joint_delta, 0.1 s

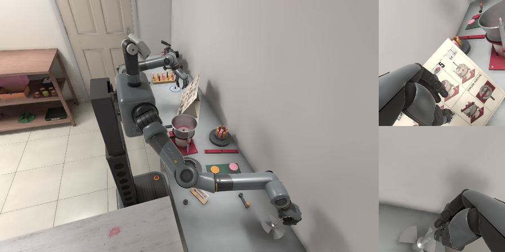R joints 22 67 -3 62 54 -61 14, 570 -707 183, 0 0 -100, 86 -51 0, 2, tips 16 38 123, 24 56 125, 6 56 124, -13 50 121. L joints -21 67 30 134 91 -75 -17, 419 340 246, 0 0 -100, -72 70 0, 22, tips 17 -28 123, 25 -66 125, 6 -66 124, -14 -66 121. Torso joints 741. Base. Camera -8 -861 1023, 30 67 -68, 94 -34 8

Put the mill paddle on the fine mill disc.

R439523529591537487495498t503518493i499489496m500495497r500500500 L499499503500501499499500t500500500i500500500m500499500r500500500 B500500500
